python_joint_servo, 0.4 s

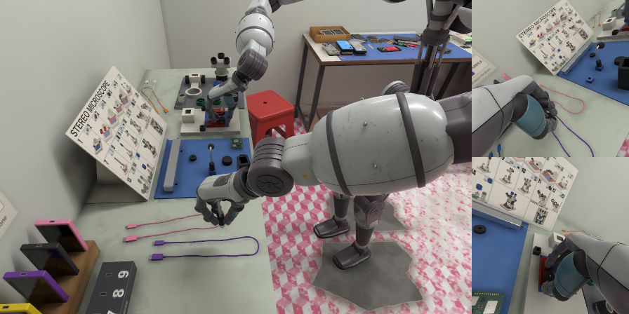R joints 76 50 -93 112 29 -86 108, 630 -240 860, -1 -1 -100, 80 -60 0, 32, tips 20 31 154, 34 84 155, 9 83 154. L joints 101 49 -117 85 98 -25 -9, 778 270 912, 0 0 -100, -78 63 0, 5, tips 21 -44 152, 33 -68 154, 8 -71 153. Torso joints 546. Base. Camera 881 694 1478, -24 -72 -65, -95 32 -1
right.servo_j([1.320, 0.877, -1.626, 1.954, 0.503, -1.503, 1.890])
right.gripper.move(0.032)
right.move_thumb(0.020, 0.031, 0.154)
right.move_index(0.034, 0.084, 0.155)
right.move_middle(0.009, 0.083, 0.154)
left.servo_j([1.769, 0.861, -2.050, 1.476, 1.717, -0.440, -0.150])
left.gripper.move(0.005)
left.move_thumb(0.021, -0.044, 0.152)
left.move_index(0.033, -0.068, 0.154)
left.move_middle(0.008, -0.071, 0.153)
torso.move(0.546)
base.move(0.000, 0.000, 0.000)

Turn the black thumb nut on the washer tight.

right.servo_j([1.411, 1.040, -1.745, 1.962, 0.547, -0.848, 1.186])
right.move_thumb(0.021, 0.032, 0.154)
right.move_index(0.034, 0.085, 0.155)
right.move_middle(0.009, 0.084, 0.155)
left.servo_j([1.768, 0.860, -2.049, 1.474, 1.719, -0.441, -0.153])
left.gripper.move(0.000)
left.move_thumb(0.022, -0.067, 0.143)
left.move_index(0.031, -0.055, 0.149)
left.move_middle(0.008, -0.059, 0.147)
